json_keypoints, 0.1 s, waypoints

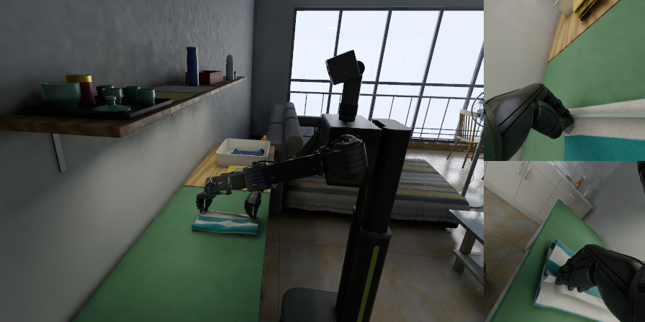R 392 -34 819, 3 10 -99, 25 96 11, 0, tips 13 35 106, 19 45 106, 3 46 108, -11 38 102, -24 40 92. L 634 -42 819, 14 9 -99, -58 82 0, 0, tips 10 -34 101, 17 -32 101, 3 -41 107, -11 -38 102, -23 -40 92. Base. Camera 288 1062 1500, 14 -93 -35, -99 -16 2
{"right": {"points": [388.5, -45.8, 938.1, 390.0, -43.2, 817.7, 395.0, -23.9, 819.9], "thumb": [13.4, 35.5, 105.5], "index": [19.1, 44.6, 106.3], "middle": [3.0, 45.7, 107.7], "ring": [-10.6, 38.0, 101.9], "little": [-23.5, 40.2, 91.8]}, "left": {"points": [616.9, -53.2, 937.0, 627.9, -33.7, 818.6, 639.4, -50.0, 818.7], "thumb": [9.6, -33.8, 101.2], "index": [16.7, -31.7, 101.1], "middle": [2.5, -40.9, 106.7], "ring": [-10.7, -38.1, 102.1], "little": [-22.9, -39.8, 92.0]}, "base": [0.0, 0.0, 0.000]}

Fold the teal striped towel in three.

{"right": {"points": [389.6, -48.5, 935.6, 391.1, -46.2, 815.2, 396.1, -26.9, 817.3], "thumb": [20.1, 82.6, 72.2], "index": [13.5, 15.1, 89.4], "middle": [4.6, 27.0, 96.8], "ring": [-10.9, 38.9, 102.0], "little": [-23.4, 40.9, 91.8]}, "left": {"points": [616.0, -56.1, 935.1, 627.3, -36.6, 816.8, 638.9, -52.9, 816.9], "thumb": [18.4, -64.6, 80.5], "index": [14.2, -16.1, 90.0], "middle": [5.4, -25.5, 96.7], "ring": [-10.7, -38.0, 102.2], "little": [-23.6, -39.8, 91.9]}, "base": [0.1, -0.5, 0.000]}
